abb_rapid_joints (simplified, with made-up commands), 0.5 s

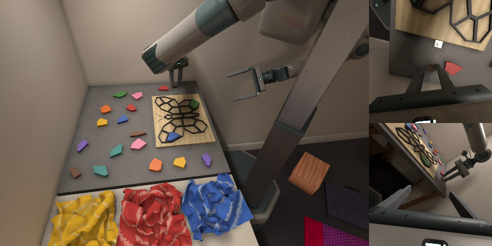R joints -46 23 -25 116 118 -1 12, 233 -86 56, 74 54 -41, 65 -39 65, 128. L joints 46 19 -81 86 47 -79 47, 536 49 10, 4 -2 -100, 35 94 0, 41. Torso joints 927. Base. Camera -126 853 691, 42 -59 -69, -78 -62 5
T_ROB_R: MoveAbsJ [-46.0,23.1,-25.1,115.7,117.6,-1.3,12.4], v10, fine, tool0;
T_ROB_R: g_MoveTo 128.0;
T_ROB_L: MoveAbsJ [45.6,18.9,-80.7,85.9,46.7,-79.2,46.8], v10, fine, tool0;
T_ROB_L: g_MoveTo 41.3;
Set_torso [926.5];
Set_base [0.0,0.0,0.0];

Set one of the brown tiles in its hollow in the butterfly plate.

T_ROB_L: MoveAbsJ [45.4,18.7,-80.7,85.2,46.5,-78.7,46.5], v10, fine, tool0;
T_ROB_L: g_MoveTo 22.3;
Set_base [-0.1,-0.1,0.0];
